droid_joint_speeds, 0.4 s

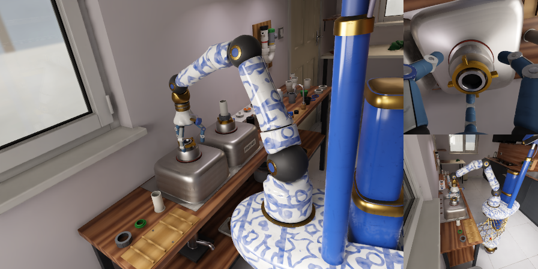R joints 47 25 26 95 -12 63 -51, 476 -213 193, 0 0 -100, 84 54 0, 98, tips 0 -57 146, 50 28 147, -51 29 146. Torso joints 469. Base. Camera -7 677 688, 39 -82 -42, -92 -36 -14

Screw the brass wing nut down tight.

[0.16, -0.09, -0.02, 0.12, 0.05, -0.04, -0.18, 0.31, 0.000, 0.001, 0.003, 0.000, 0.000, 0.000, 0.000, 0.000, 0.000, 0.000, 0.000, 0.000, 0.000]
